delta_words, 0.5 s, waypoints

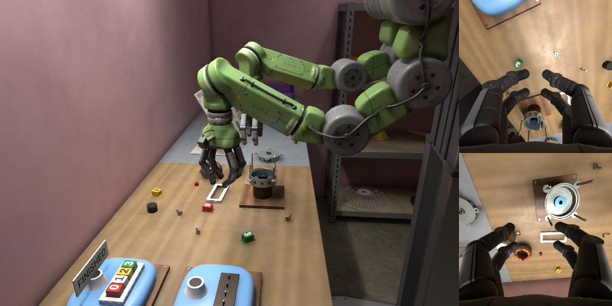R 62 378 1079, 0 100 0, -24 0 -97, 65, tips 19 -41 147, 18 40 147, -18 40 146, -18 -40 147. L -31 388 797, 0 100 0, -86 0 50, 20, tips 18 18 147, 18 -18 146, -18 -18 146, -18 18 146. Base. Camera 563, -1 37 93, 100 4 0

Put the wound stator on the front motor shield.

R left 130 down 43 away 89 cw 8 open 31t500485500i500516500m500516500r500484500 L left 1 tipaway 0 close 1t500500500i500500500m500499500r500500500 B500500500
